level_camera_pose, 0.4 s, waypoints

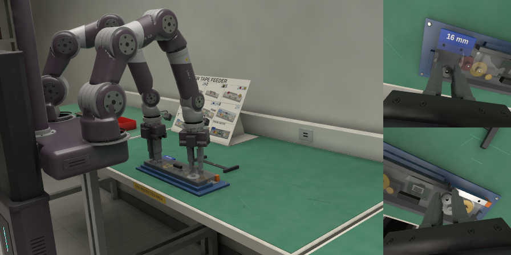R -15 474 1373, 0 100 1, 96 1 -29, 20. L -166 474 1503, -1 100 0, 67 1 -74, 21. Base. Camera 527, -2 24 97, 100 6 0
R496619593500600501596501471020 L459619626499600500567501426021 B500500500

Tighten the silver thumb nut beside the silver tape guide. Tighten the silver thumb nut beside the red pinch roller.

R496619593499600501598501479031 L459619625499600500574501432031
